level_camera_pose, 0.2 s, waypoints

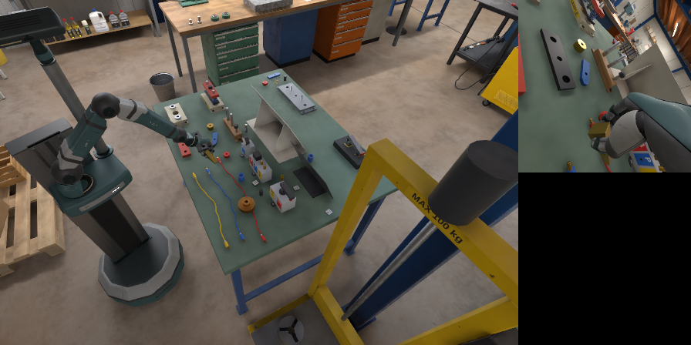R -289 1147 1074, 21 96 -17, 62 0 78, 18, tips 15 30 124, 20 63 125, 4 64 125. Base. Camera 1226, 0 77 63, 100 0 0
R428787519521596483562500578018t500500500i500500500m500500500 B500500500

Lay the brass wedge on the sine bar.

R428783518521596483562500579004t502526491i500483494m499492497
